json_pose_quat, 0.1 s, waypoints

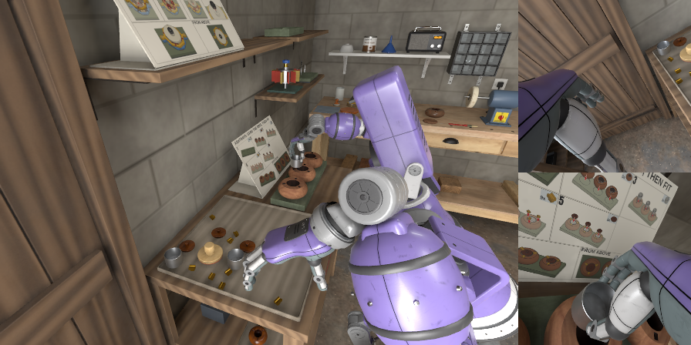R 437 -559 987, 0 1 -100, 68 -73 -1, 51, tips 15 14 124, 24 81 125, 6 80 125, -10 43 56. L 369 350 1202, 0 0 -100, -100 0 0, 96, tips 15 12 123, 21 -106 124, 4 -106 125, -13 -107 122. Base. Camera 336 680 1592, 20 -85 -49, -98 -22 -2
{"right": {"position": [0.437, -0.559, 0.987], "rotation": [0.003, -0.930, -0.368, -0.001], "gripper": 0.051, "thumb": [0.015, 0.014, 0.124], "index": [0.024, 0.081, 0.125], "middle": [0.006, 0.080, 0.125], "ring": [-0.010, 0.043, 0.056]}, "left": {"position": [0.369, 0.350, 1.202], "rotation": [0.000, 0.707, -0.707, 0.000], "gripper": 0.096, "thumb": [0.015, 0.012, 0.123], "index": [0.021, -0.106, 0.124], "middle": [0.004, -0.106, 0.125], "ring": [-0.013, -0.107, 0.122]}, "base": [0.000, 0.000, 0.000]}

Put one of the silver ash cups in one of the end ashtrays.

{"right": {"position": [0.408, -0.664, 0.987], "rotation": [0.002, -0.928, -0.374, -0.001], "gripper": 0.037, "thumb": [0.016, 0.037, 0.120], "index": [0.022, 0.069, 0.124], "middle": [0.006, 0.068, 0.122], "ring": [-0.010, 0.042, 0.056]}, "left": {"position": [0.370, 0.350, 1.202]}}
